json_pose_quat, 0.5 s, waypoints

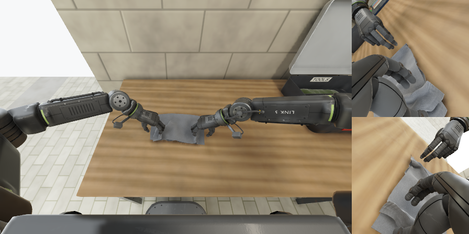R 417 -113 55, 1 5 -100, 14 99 5, 43, tips 12 12 104, 20 67 105, 5 67 105, -8 34 55, -18 33 50. L 433 97 58, 0 -5 -100, 9 100 -5, 43, tips 12 -12 105, 20 -67 106, 5 -68 106, -8 -34 56, -18 -33 50. Base. Head 0 52. Camera 129 0 549, 61 0 -79, 0 -100 0
{"right": {"position": [0.417, -0.113, 0.055], "rotation": [0.003, 0.069, 0.997, 0.027], "gripper": 0.043, "thumb": [0.012, 0.012, 0.104], "index": [0.020, 0.067, 0.105], "middle": [0.005, 0.067, 0.105], "ring": [-0.008, 0.034, 0.055], "little": [-0.018, 0.033, 0.050]}, "left": {"position": [0.433, 0.097, 0.058], "rotation": [0.001, 0.043, 0.999, -0.024], "gripper": 0.043, "thumb": [0.012, -0.012, 0.105], "index": [0.020, -0.067, 0.106], "middle": [0.005, -0.068, 0.106], "ring": [-0.008, -0.034, 0.056], "little": [-0.018, -0.033, 0.050]}, "base": [0.000, 0.000, 0.000], "head": [0.000, 0.907]}

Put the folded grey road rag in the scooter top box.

{"right": {"position": [0.461, -0.126, 0.112], "rotation": [0.002, 0.066, 0.998, 0.016], "ring": [-0.008, 0.034, 0.056]}, "left": {"position": [0.436, 0.108, 0.112], "rotation": [0.002, -0.020, 1.000, -0.016], "thumb": [0.013, -0.012, 0.105], "ring": [-0.008, -0.034, 0.055], "little": [-0.017, -0.032, 0.050]}}
